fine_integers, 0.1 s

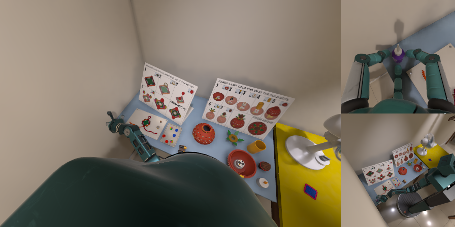R 247 542 790, 33 66 -68, 62 -69 -37, 42, tips 0 -30 153, 26 15 152, -24 14 152. Base. Camera 91 34 1487, 48 27 -84, 48 -87 0
24724,54205,78995,-23386,-6996,-7340,4160,0,-3012,15303,2560,1478,15244,-2393,1381,15190,0,0,0

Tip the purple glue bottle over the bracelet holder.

24685,54079,79184,-23383,-6996,-7342,4366,0,-3034,15299,2599,1527,15220,-2580,1516,15272,-9,0,-1
